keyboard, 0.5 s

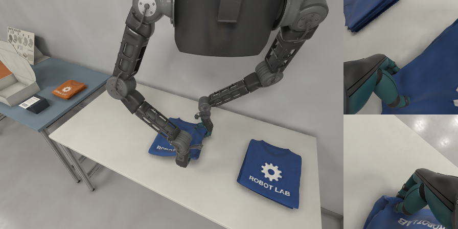R 88 875 587, 32 69 64, -30 72 -63, 4, tips 14 30 126, 22 49 125, 5 49 126, -13 49 122. L 177 916 803, -43 88 20, -79 -47 39, 47, tips 15 -16 124, 21 -78 125, 4 -78 125, -12 -79 121. Base. Camera 1745, 0 69 73, 100 0 0

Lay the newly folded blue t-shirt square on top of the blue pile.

R> x4 L> a3 f7 w3 k5 l10
